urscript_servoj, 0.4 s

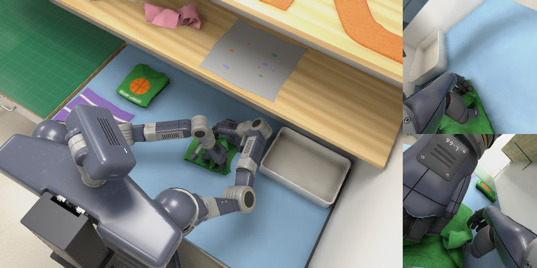R joints 26 58 -53 44 87 -83 -86, 579 -136 845, 0 15 -99, -1 99 15, 39, tips 15 19 124, 21 73 125, 4 73 125, -13 71 122, -28 75 110. L joints -14 52 -49 63 47 -77 -24, 450 -154 845, -3 20 -98, -14 97 21, 40, tips 15 -18 124, 21 -74 125, 4 -73 125, -13 -73 122, -27 -74 109. Torso joints 579. Base. Camera -202 -395 2224, 47 22 -86, 50 -87 6
servoj([0.4515, 1.0036, -0.9178, 0.7725, 1.5261, -1.4536, -1.5057]) # right
rq_move(151) # right
set_thumb([0.015, 0.019, 0.124]) # right
set_index([0.021, 0.073, 0.125]) # right
set_middle([0.004, 0.073, 0.125]) # right
set_ring([-0.013, 0.071, 0.122]) # right
set_little([-0.028, 0.075, 0.110]) # right
servoj([-0.2483, 0.9011, -0.8514, 1.1025, 0.8223, -1.3516, -0.4272]) # left
rq_move(148) # left
set_thumb([0.015, -0.018, 0.124]) # left
set_index([0.021, -0.074, 0.125]) # left
set_middle([0.004, -0.073, 0.125]) # left
set_ring([-0.013, -0.073, 0.122]) # left
set_little([-0.027, -0.074, 0.109]) # left
set_torso([0.579])
set_base([0.000, 0.000, 0.0000])

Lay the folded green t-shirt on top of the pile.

servoj([0.4383, 1.0390, -0.9870, 0.8003, 1.4956, -1.4535, -1.4610]) # right
rq_move(156) # right
set_thumb([0.015, 0.020, 0.124]) # right
set_middle([0.004, 0.074, 0.125]) # right
set_ring([-0.013, 0.074, 0.122]) # right
set_little([-0.027, 0.076, 0.110]) # right
servoj([-0.1909, 0.8373, -0.8325, 1.1733, 0.8359, -1.2926, -0.4718]) # left
rq_move(156) # left
set_thumb([0.015, -0.020, 0.124]) # left
set_index([0.021, -0.073, 0.125]) # left
set_middle([0.004, -0.074, 0.125]) # left
set_little([-0.027, -0.076, 0.109]) # left
